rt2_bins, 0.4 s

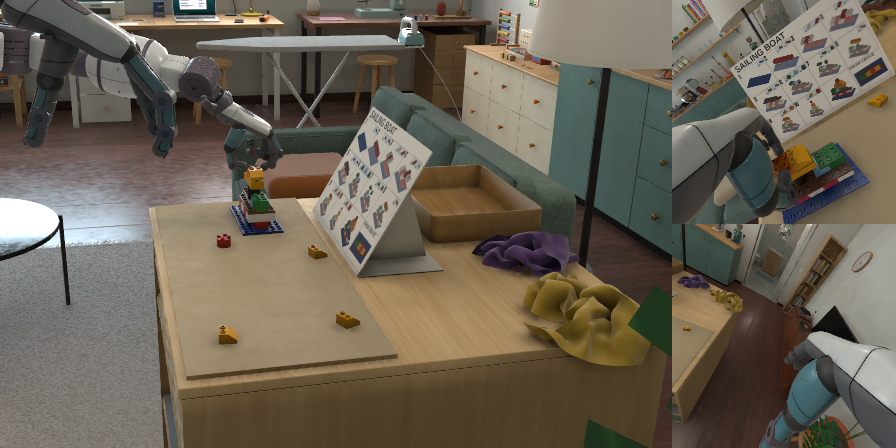R 632 -366 486, -1 0 -100, 100 0 -1, 119, tips 21 -14 152, 30 130 154, 6 130 155. L 689 689 129, 1 1 -100, -96 -29 -1, 14, tips 24 -34 133, 26 -81 135, 9 -55 79. Base. Camera 909 -1314 736, -1 94 -35, 100 2 2

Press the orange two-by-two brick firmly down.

0 128 128 128 128 128 128 0 128 128 128 128 128 128 128 128 128 129 125 145 128 128 126 204 128 133 128 127 122 128 128 129 133 128 128 128
